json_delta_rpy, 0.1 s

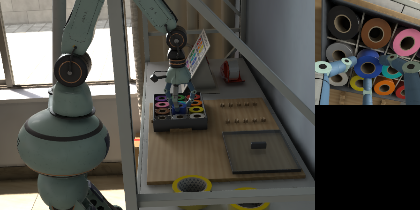R 340 -70 75, 0 0 -100, 43 90 0, 49, tips 0 -31 146, 29 16 146, -29 16 147. Base. Camera -1 -1599 736, 15 91 -39, 98 -19 -5

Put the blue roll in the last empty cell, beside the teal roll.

{"arm": {"position": {"x": -0.5, "y": 0.1, "z": -3.1}, "grip": 0.24}}
